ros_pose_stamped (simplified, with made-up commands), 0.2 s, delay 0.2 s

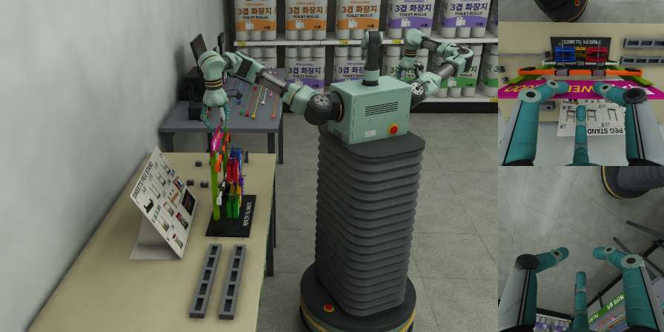R 423 -478 315, 4 5 -100, 43 90 6, 44, tips 0 -30 147, 26 15 147, -26 15 146. L 76 617 393, -2 -5 -100, -100 -8 3, 44, tips 0 30 146, 26 -15 146, -26 -15 147. Base. Camera -1573 1077 1052, 85 -30 -44, -34 -94 -3
right_pose: {position: {x: 0.4231, y: -0.4776, z: 0.3145}, orientation: {x: 0.220, y: 0.975, z: 0.027, w: 0.016}}
right_gripper: {position: 0.0441}
right_thumb: {thumb_x: 0.0000, thumb_y: -0.0301, thumb_z: 0.1468}
right_index: {index_x: 0.0258, index_y: 0.0148, index_z: 0.1465}
right_middle: {middle_x: -0.0262, middle_y: 0.0152, middle_z: 0.1465}
left_pose: {position: {x: 0.0764, y: 0.6165, z: 0.3930}, orientation: {x: 0.735, y: -0.677, z: 0.009, w: 0.028}}
left_gripper: {position: 0.0437}
left_thumb: {thumb_x: 0.0000, thumb_y: 0.0296, thumb_z: 0.1464}
left_index: {index_x: 0.0257, index_y: -0.0149, index_z: 0.1464}
left_middle: {middle_x: -0.0262, middle_y: -0.0152, middle_z: 0.1467}
base: {forward: 0.0000, left: 0.0000, turn_left: 0.000}

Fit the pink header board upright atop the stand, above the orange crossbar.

right_pose: {position: {x: 0.4230, y: -0.4782, z: 0.3144}, orientation: {x: 0.220, y: 0.975, z: 0.027, w: 0.016}}
right_gripper: {position: 0.0442}
right_index: {index_x: 0.0259, index_y: 0.0148, index_z: 0.1462}
right_middle: {middle_x: -0.0265, middle_y: 0.0155, middle_z: 0.1465}
left_pose: {position: {x: 0.0174, y: 0.6199, z: 0.4243}, orientation: {x: 0.736, y: -0.677, z: 0.009, w: 0.027}}
left_gripper: {position: 0.0441}
left_thumb: {thumb_x: 0.0000, thumb_y: 0.0295, thumb_z: 0.1460}
left_index: {index_x: 0.0260, index_y: -0.0152, index_z: 0.1465}
left_middle: {middle_x: -0.0260, middle_y: -0.0151, middle_z: 0.1468}
base: {forward: -0.0001, left: 0.0000, turn_left: 0.000}
